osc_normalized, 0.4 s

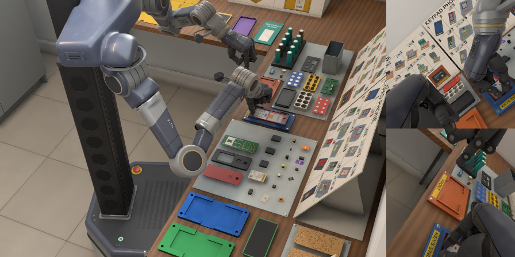R 437 7 791, 0 0 -100, 39 92 0, 0, tips 15 34 125, 16 54 126, 6 43 72, -10 40 64, -22 39 58. L 408 116 876, 29 -14 -95, -85 42 -32, 0, tips 21 -44 80, 18 -48 124, 6 -44 74, -10 -40 66, -22 -38 59. Base. Camera 439 -1351 1992, -11 72 -69, 99 10 -6

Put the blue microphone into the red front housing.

[0.000, 0.000, 0.000, 0.000, 0.000, 0.000, 0.94, -0.007, -0.042, 0.009, -0.008, 0.023, 0.011, 0.000, 0.000, 0.000, 0.000, 0.000, 0.000, 0.000, 0.000, 0.000, 0.000, 0.000, 0.000, 0.000, 0.000, 0.000, 1.00, 0.000, 0.000, 0.000, 0.000, 0.000, 0.000, 0.000, 0.000, 0.000, 0.000, 0.000, 0.000, 0.000, 0.000, 0.000, 0.000, 0.000, 0.000]
